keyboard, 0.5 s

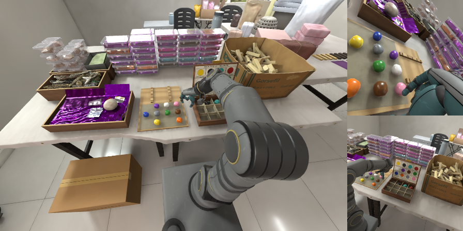R 70 442 436, 0 100 1, -79 -1 61, 24, tips 13 14 104, 13 65 105, 5 36 62. Base. Camera 525, 0 78 63, 100 0 0

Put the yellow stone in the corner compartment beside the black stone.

> a102 f5 s50
